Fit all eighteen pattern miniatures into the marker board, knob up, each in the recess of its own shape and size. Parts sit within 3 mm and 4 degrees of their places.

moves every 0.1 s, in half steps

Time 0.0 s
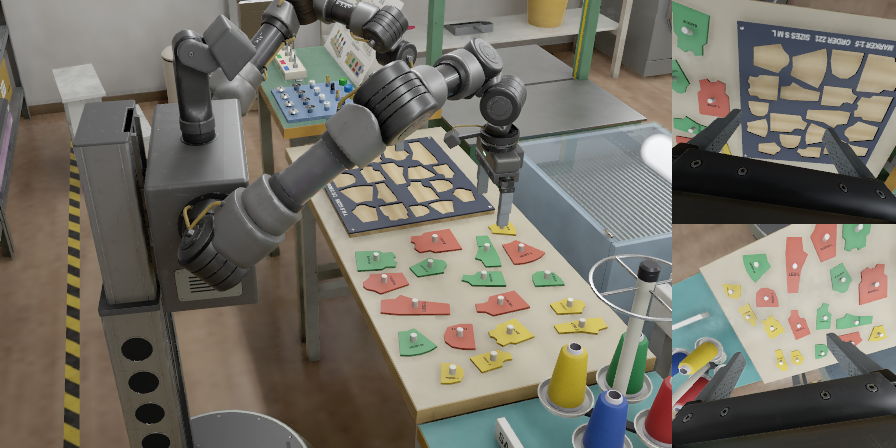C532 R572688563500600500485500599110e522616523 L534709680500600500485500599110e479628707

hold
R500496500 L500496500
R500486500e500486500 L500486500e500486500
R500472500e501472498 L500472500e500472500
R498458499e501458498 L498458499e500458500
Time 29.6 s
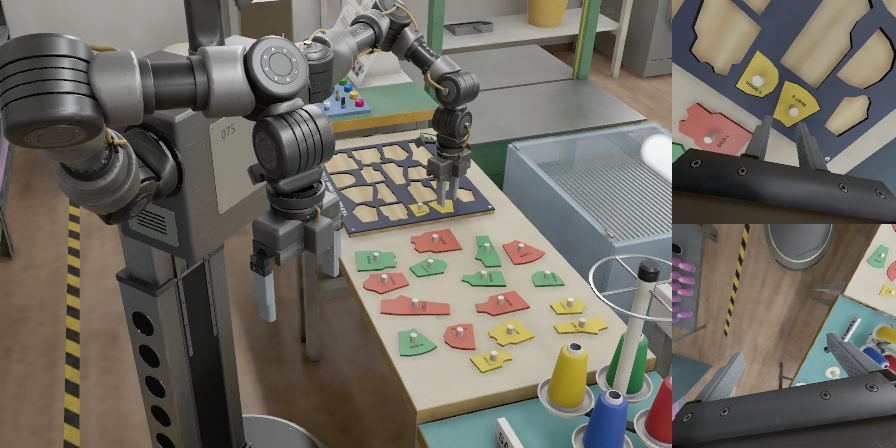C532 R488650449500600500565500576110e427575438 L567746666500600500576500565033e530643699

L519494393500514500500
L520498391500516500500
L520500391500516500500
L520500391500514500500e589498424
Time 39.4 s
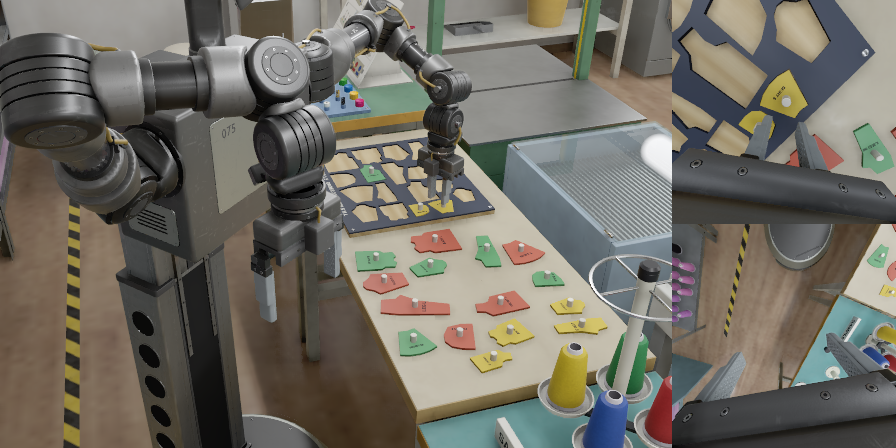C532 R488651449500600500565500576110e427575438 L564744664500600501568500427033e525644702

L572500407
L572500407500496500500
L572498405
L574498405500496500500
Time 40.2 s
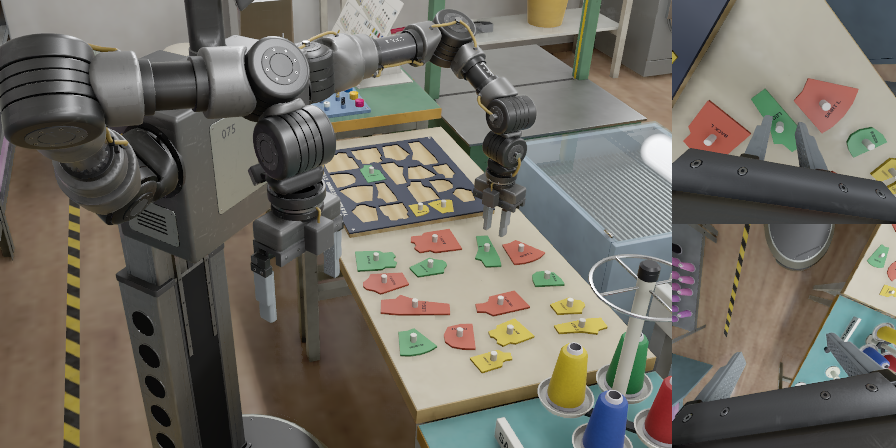C532 R488651449500600500565500576110e427575438 L593744626500600501572501430033e562642671

L572500405500496500500
L572500407498496499500
L568500412
L565502417501498498500
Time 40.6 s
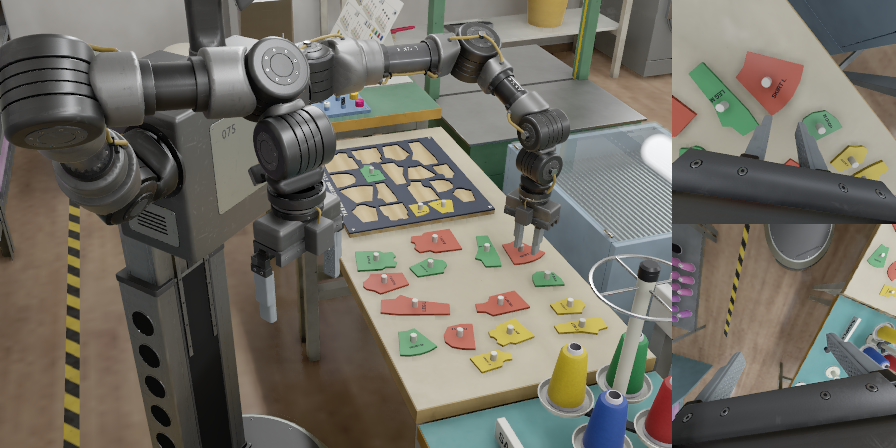C532 R488651449500600500565500576110e427575438 L607745608499600500573500432033e573644652

L555508429501498498500e529504411
L544514442
L530518463500498500500
L516518480
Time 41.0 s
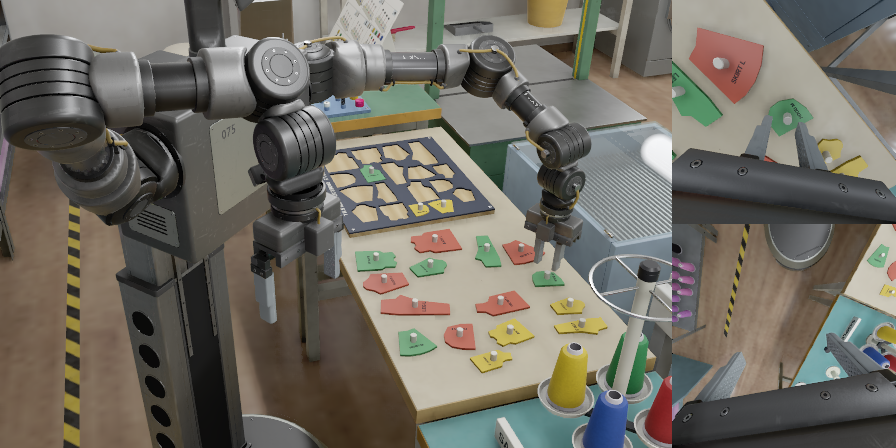C532 R488651449500600500565500576110e427575438 L615748598499600501574501433033e578646636

L508514494
L502506499
hold
hold
hold
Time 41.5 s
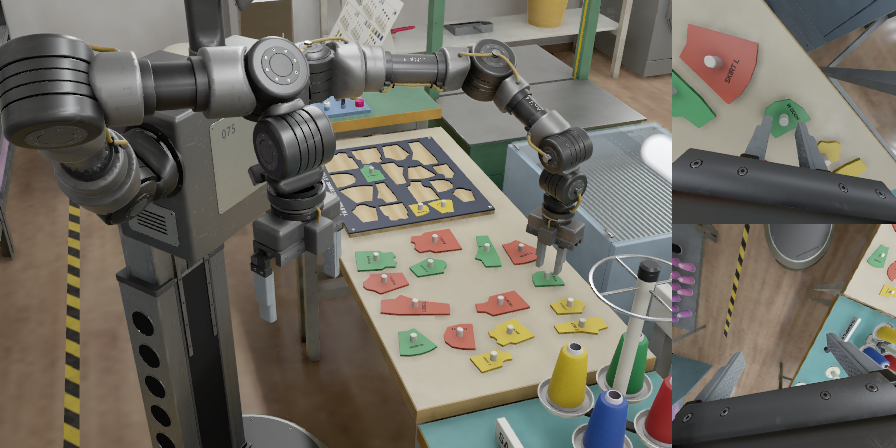C532 R488651449500600500565500576110e427575438 L615749597500600500574500433033e578647634

L500512500
L499522502
L499526502
L500522500
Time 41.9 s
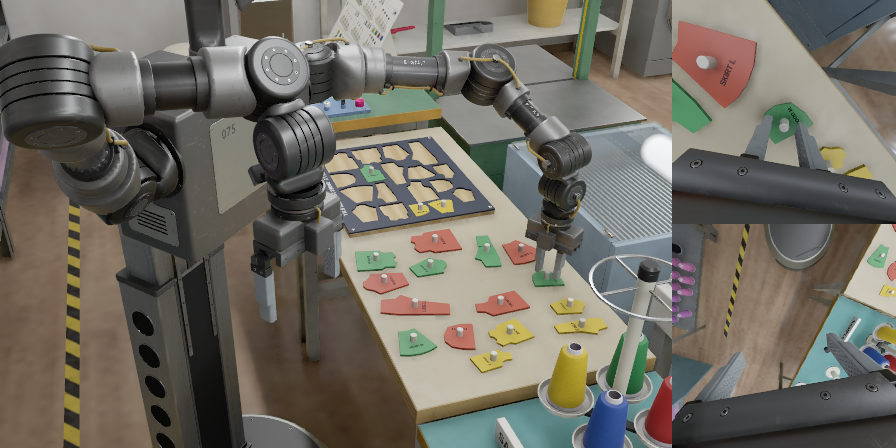C532 R488651449500600500565500576110e427575438 L615753598500600500574501433033e578649633

L501516498
L500510500500500500468
L500504500
L500502500
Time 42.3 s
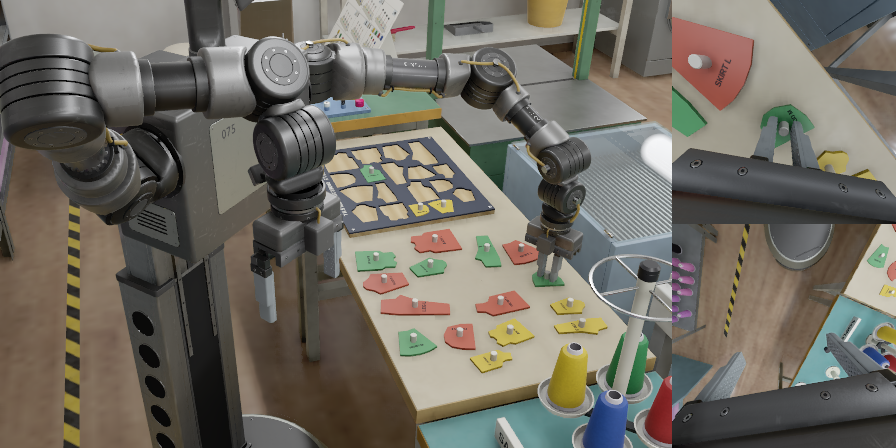C532 R488651449500600500565500576110e427575438 L615755597500600500574501433013e578651632

hold
hold
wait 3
L500490500
L498478501
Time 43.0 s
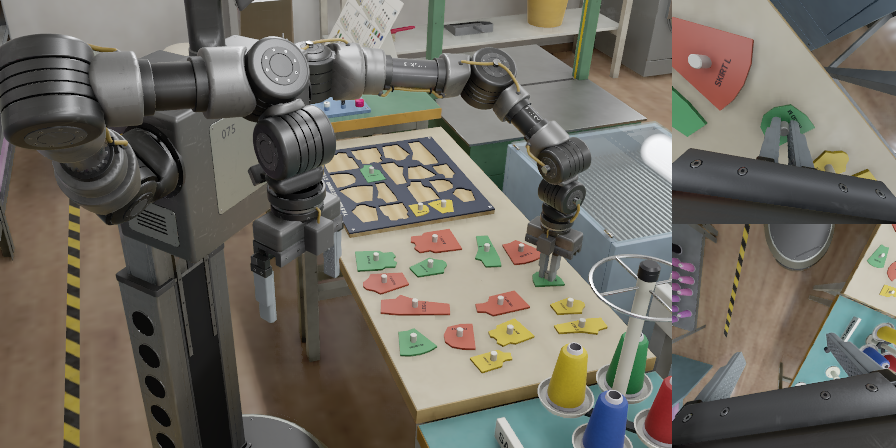C532 R488651449500600500565500576110e427575438 L615754597500600500574501433012e578651632

L495458511501504498500
L488446526500510500500
L475448557500522500500
L460462584499532502500
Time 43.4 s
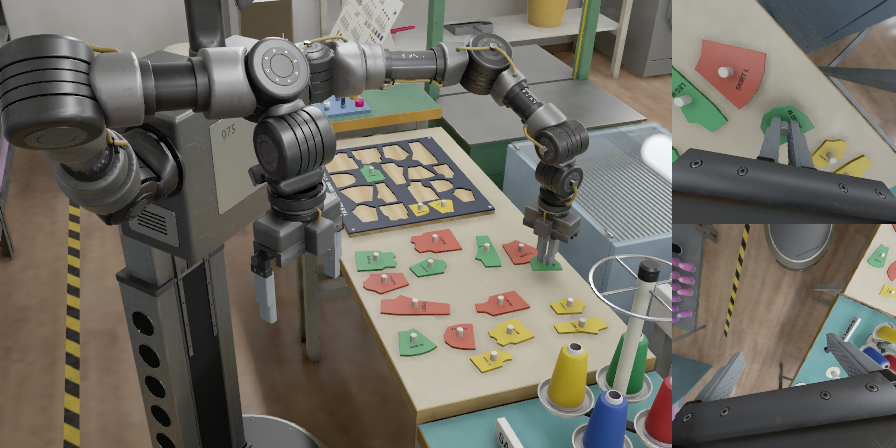C532 R488651449500600500565500576110e427575438 L613745602500600500569500428012e577644641

L452482605500538500500
L450494610500540500500e456480604
L450500610500542500500
L449500608499542502500
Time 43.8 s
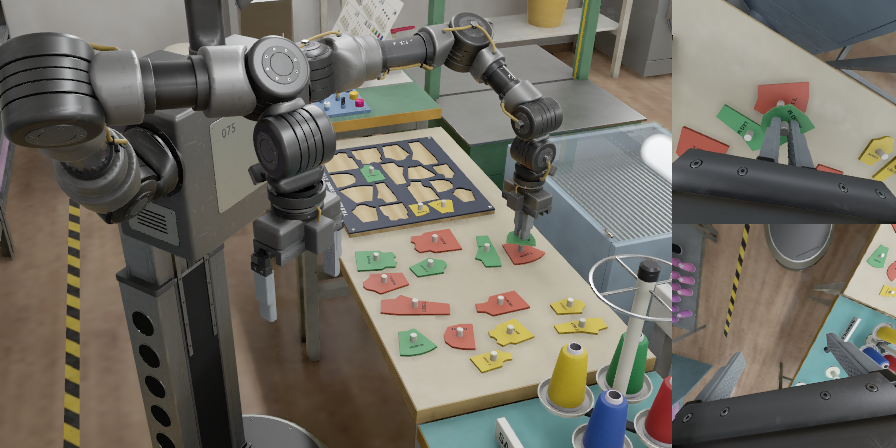C532 R488650449500600500565500576110e427575438 L604743624501600500547500412012e569640662

L449500608499542502500e433510597
L450498610500542500500
L450500610500542500500
L450500610500542500500
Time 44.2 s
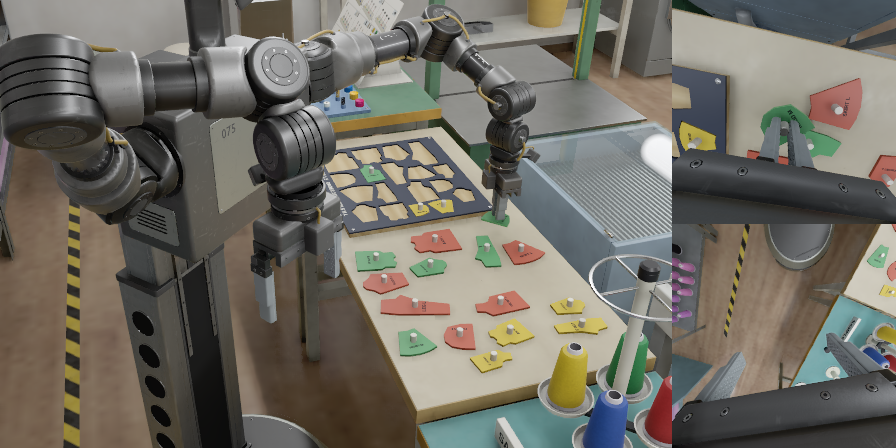C532 R488651449500600500565500576110e427575438 L594743645500600500520500402012e555642681

L451500608500542500500
L451500608500542500500
L449500608500542500500
L449500608502542501500
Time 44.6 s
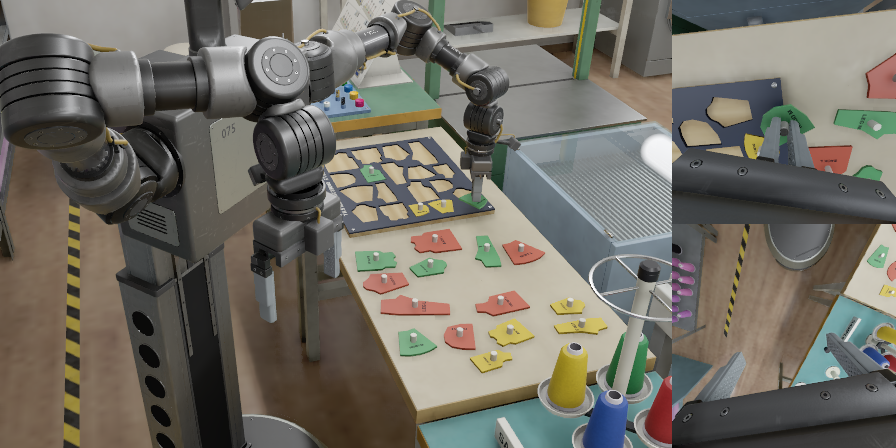C532 R488651449500600500565500576110e427575438 L584743667500600499491499400012e538643694

L451500608502542501500e417512546
L451500608500540500500
L456502599500538500500
L461506589500534500500
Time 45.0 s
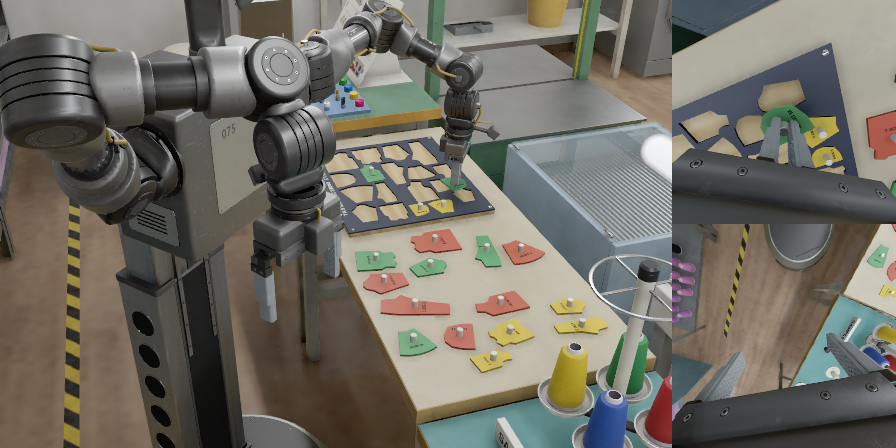C532 R488651449500600500565500576110e427575438 L574743688500600500465500406012e523645703

L470514566500526500500
L477520548500518500500
L488522528502512499500
L493518515
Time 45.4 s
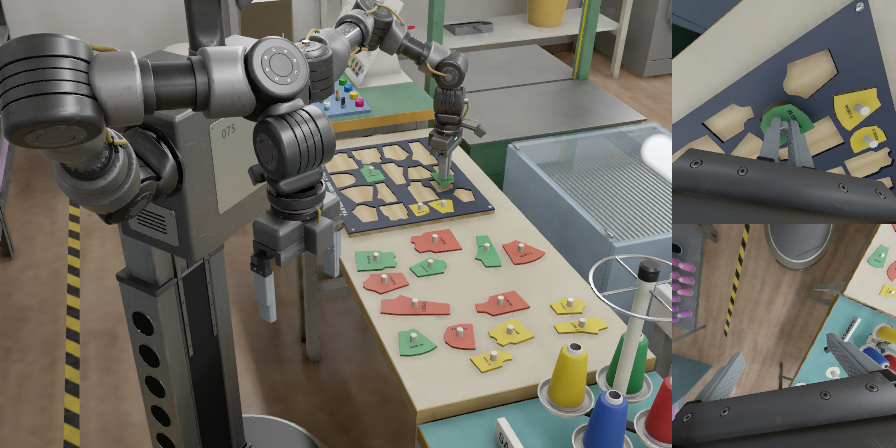C532 R488651449500600500565500576110e427575438 L569747699500600500452500412012e518644705

L499512504500502500500
L500506500
hold
hold
hold
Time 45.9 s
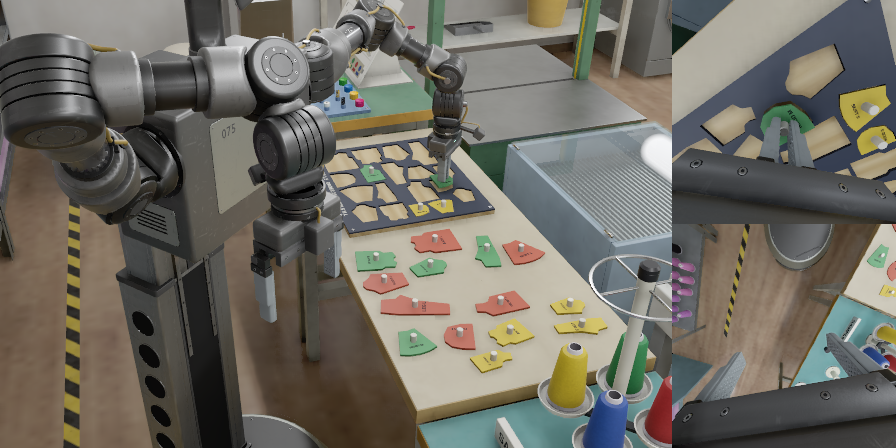C532 R488651449500600500565500576110e427575438 L569748699500600500451500413012e519644705

L500506500
L500512500500502500500e501506498
L500514500
L500512500
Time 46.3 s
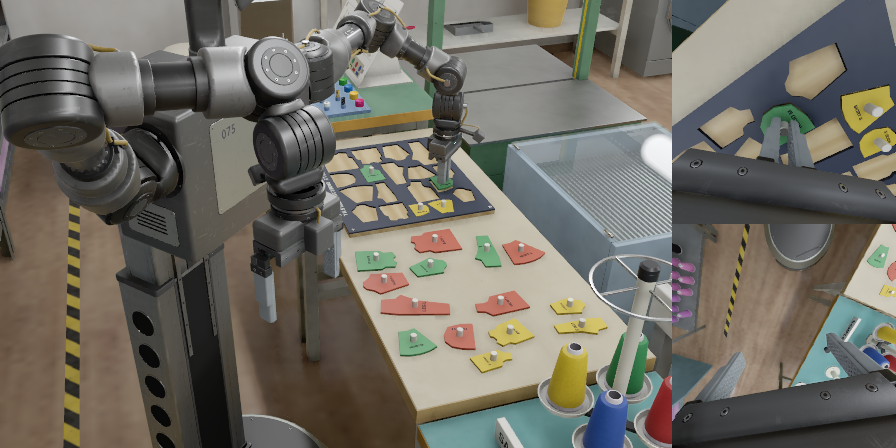C532 R488651449500600500565500576110e427575438 L569750699500600500450500413012e519645704

L500510500
L500510500
hold
hold
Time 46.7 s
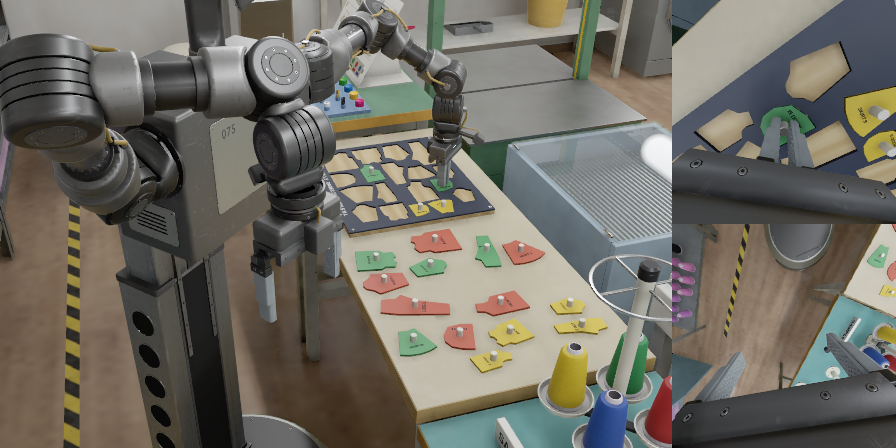C532 R488651449500600500565500576110e427575438 L569752699500600500450500413012e520645704

hold
L498502499500500500521
hold
hold
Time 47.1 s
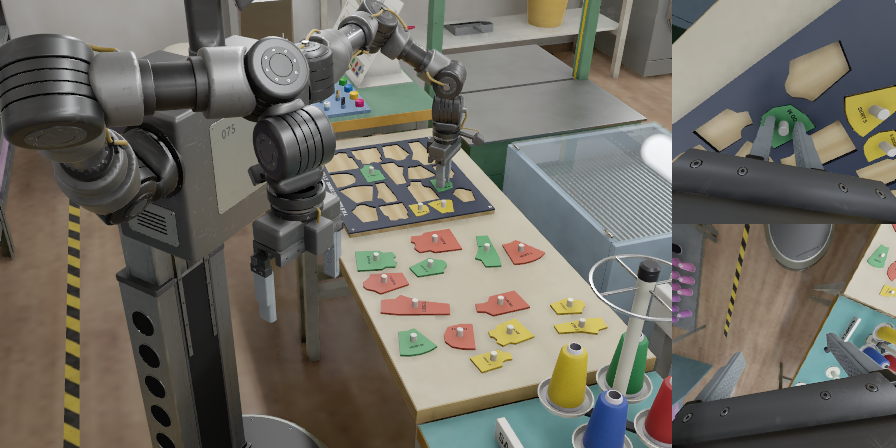C532 R488651449500600500565500576110e427575438 L569752699500600500450500413032e520645704

hold
L502500501
hold
L500494500
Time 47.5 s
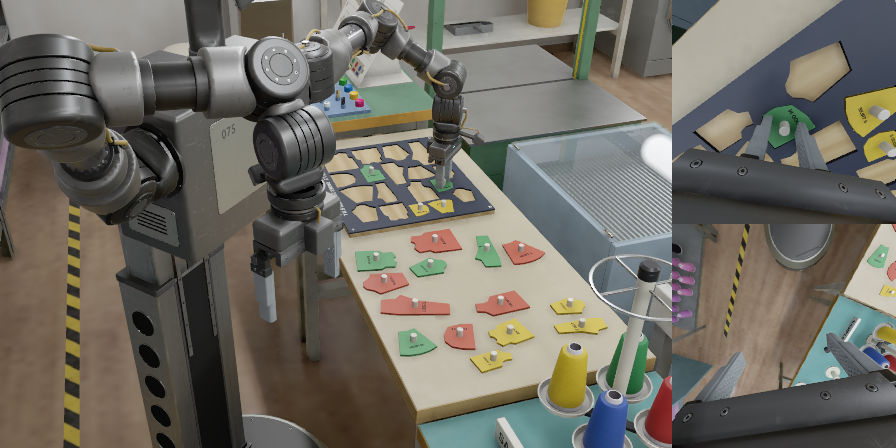C532 R488651449500600500565500576110e427575438 L569752699500600500450500413033e520645704

L500484500
L502472488500496500500
L503462470500490500500
L506466439500480500500
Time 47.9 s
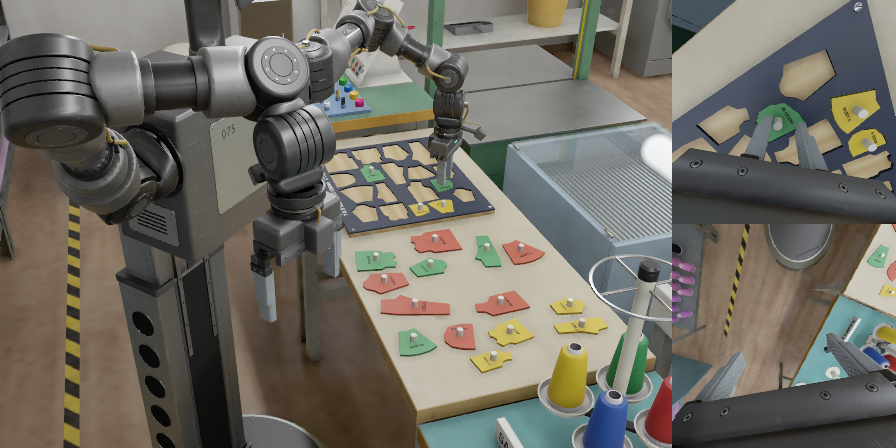C532 R488651449500600500565500576110e427575438 L570746695500600500454500411033e519645705

L512478412500470500500
L516490390500464500500e541506483
L516498384500462500500e553506476
L516500384500462500500e564504469
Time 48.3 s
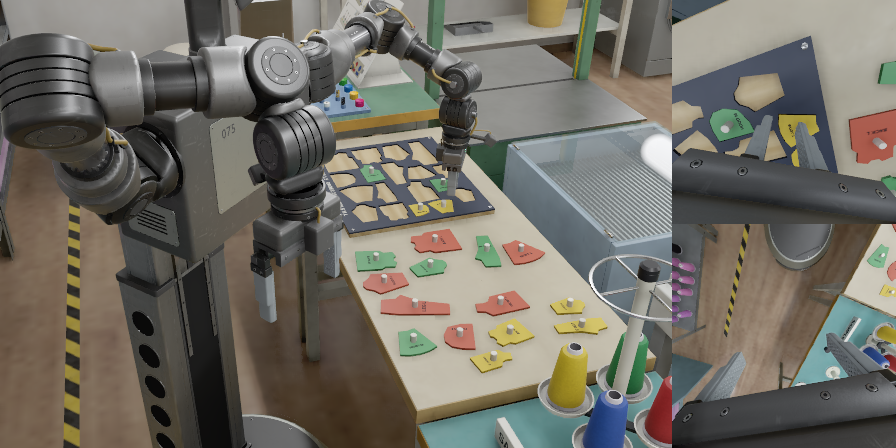C532 R488651449500600500565500576110e427575438 L573745674501600500477500403033e525645702

L514500385499462502500
L514498385500460500500
L514498383500460500500
L517500382498460499500
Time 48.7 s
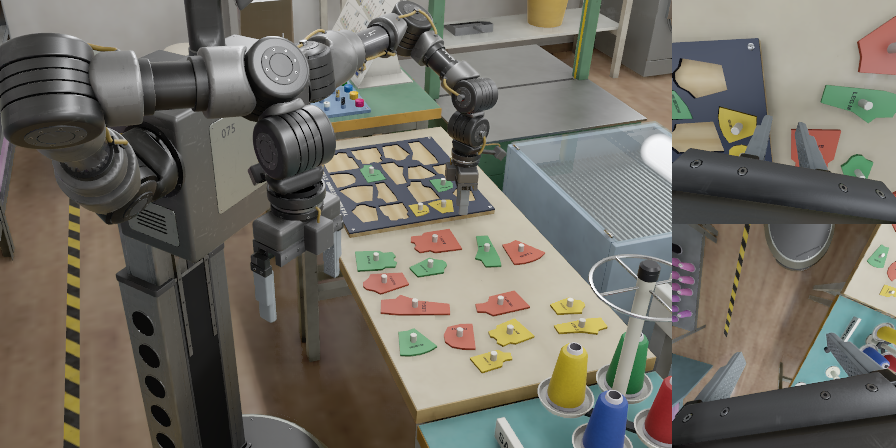C532 R488651449500600500565500576110e427575438 L575744654500600501500501400033e541644693

L516500384498460499500
L514500383498460499500
L514500385499462502500
L514500385499460502500
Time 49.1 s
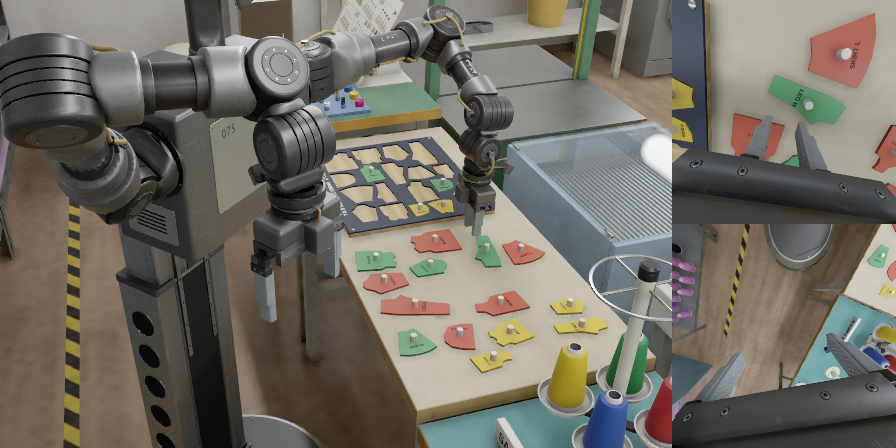C532 R488651449500600500565500576110e427575438 L578744628500600500530500404033e557642678

L515500386500460500500
L516498384500460500500
L516498384500462500500
L514498385498462499500
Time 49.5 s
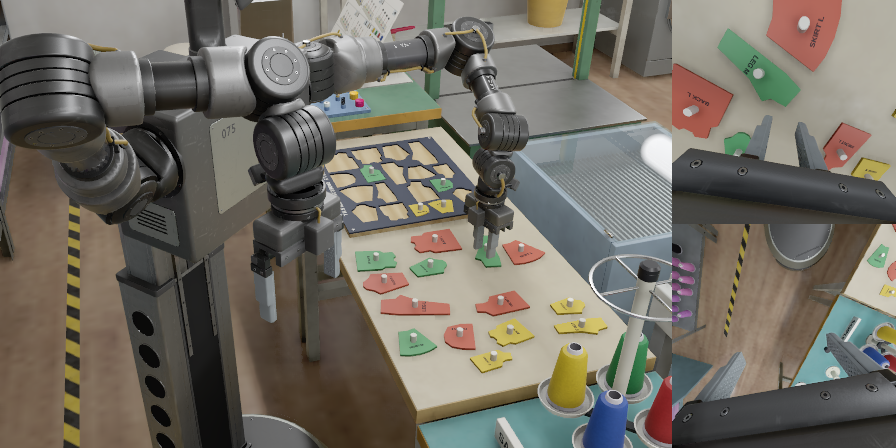C532 R488651449500600500565500576110e427575438 L581744608500600501551501414033e571643658

L514500385498460499500
L514502391500462500500
L514502398500466500500
L512508412500470500500
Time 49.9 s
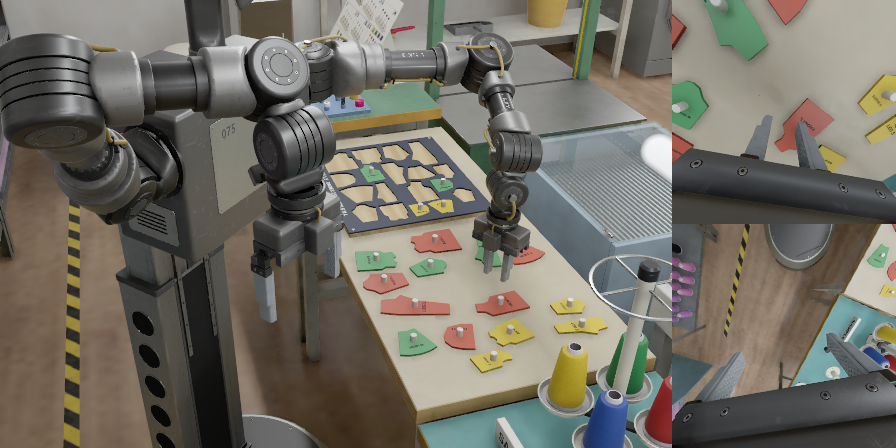C532 R488651449500600500565500576110e427575438 L584745586500600500572500430033e578645638

L507514429500476500500
L506518454500484500500
L503518476498492499500
L502514492
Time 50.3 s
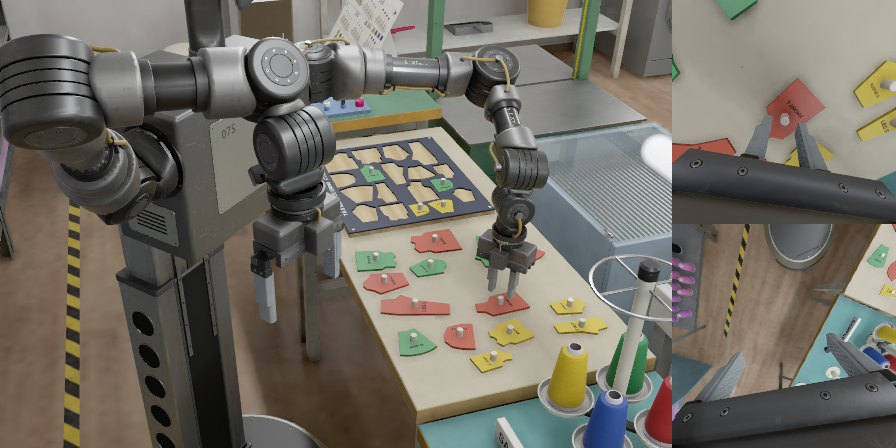C532 R488651449500600500565500576110e427575438 L585748575500600500580500440033e579648627

L501508498
L500502500
hold
hold
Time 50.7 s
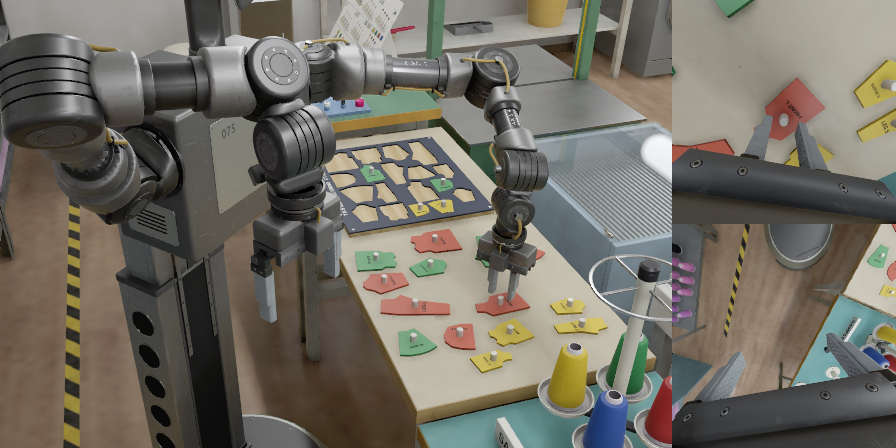C532 R488651449500600500565500576110e427575438 L585749575500600500580500440033e579649627

L500510500
L500522500
L499528502
L500524500
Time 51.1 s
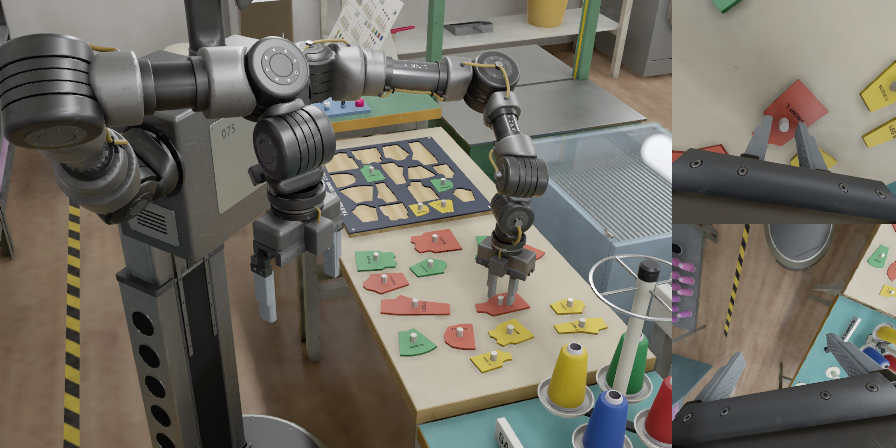C532 R488651449500600500565500576110e427575438 L585753575500600500580500440033e579651626

L500516500
L498510499500500500468
hold
L500502500
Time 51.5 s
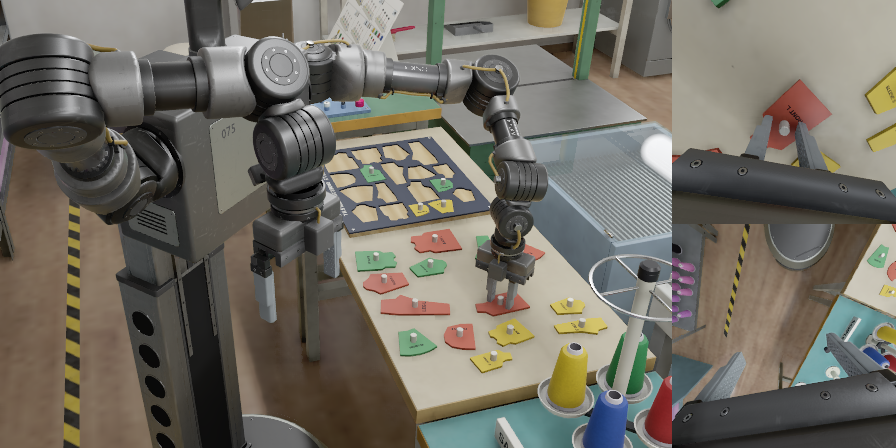C532 R488651449500600500565500576110e427575438 L585755575500600500580500440025e579652626

hold
hold
hold
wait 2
L500490500
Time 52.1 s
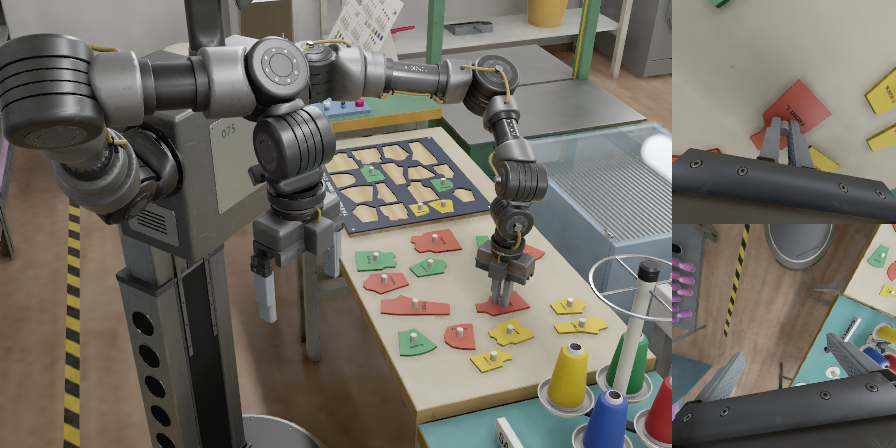C532 R488651449500600500565500576110e427575438 L585755575500600500580500440011e579653626

L499478502
L497458510500504500500
L493446525500510500500
L486448554500520500500e494460555
